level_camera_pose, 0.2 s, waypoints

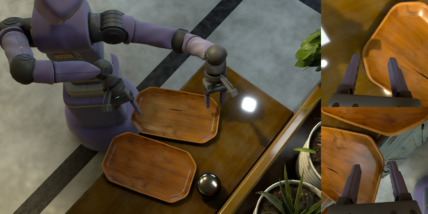R -113 1119 442, 45 72 -53, -89 42 -19, 42. L 162 1113 478, 6 87 -49, -95 -10 -31, 42. Camera 1161, -1 92 38, 100 2 0
R472780360545572447411542481042 L540778370506587451405490469042

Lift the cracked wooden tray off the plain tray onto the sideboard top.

R470780360551572453414548481042 L538778372504585447411479460042
